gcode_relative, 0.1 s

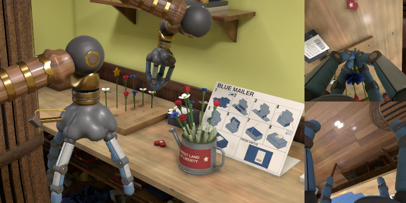R 497 -232 327, 0 0 -100, 0 100 0, 195, tips 0 -110 179, 109 0 179, 0 109 179, -109 0 179. L 165 690 240, -14 -11 -98, 16 -98 8, 0, tips 0 9 179, 10 0 179, 0 -11 179, -10 -1 180. Camera 1037 -911 816, -46 82 -34, 87 49 2

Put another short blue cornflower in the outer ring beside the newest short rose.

T1 G91 G1 X-0.1 Y-0.4 Z0.0
T2 G91 G1 X22.0 Y-3.6 Z9.4 A-0.6 B1.2 C-0.4 S0.0
T2 M100 (ring) 0.2 1.5 0.2
